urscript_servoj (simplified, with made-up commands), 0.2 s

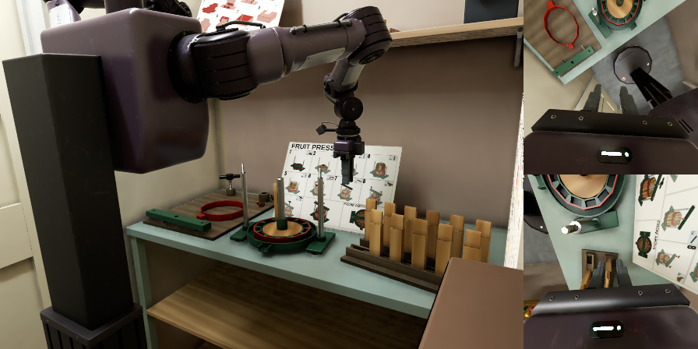R joints 103 33 -121 74 -69 17 41, 582 -251 211, 1 1 -100, 100 1 1, 20. L joints 158 39 -115 127 -76 53 135, 332 136 480, 0 0 -100, -63 -78 0, 34. Torso joints 854. Base. Camera -444 -628 495, 81 54 -23, 54 -84 -5
right: servoj([1.7972, 0.5777, -2.1161, 1.2869, -1.2028, 0.2971, 0.7078])
right: rq_move(209)
left: servoj([2.7616, 0.6770, -1.9989, 2.2239, -1.3231, 0.9265, 2.3563])
left: rq_move(176)
set_torso([0.854])
set_base([0.000, 0.000, 0.0000])

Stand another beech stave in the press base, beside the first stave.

right: servoj([1.8045, 0.6716, -2.1537, 1.2960, -1.1960, 0.2904, 0.7503])
set_base([0.000, 0.000, 0.0003])
